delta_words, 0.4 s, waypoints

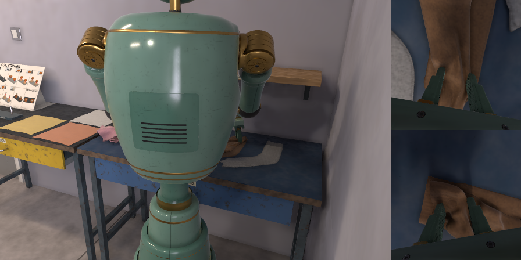R 234 589 1402, 17 98 2, 8 0 -100, 35. L 18 590 1231, 25 97 4, 16 0 -99, 35. Base. Camera 1390, 1 36 93, 100 -2 0

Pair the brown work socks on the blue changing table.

R down 1 tipaway 0 open 21 L right 0 tipaway 0 open 21 B500500501
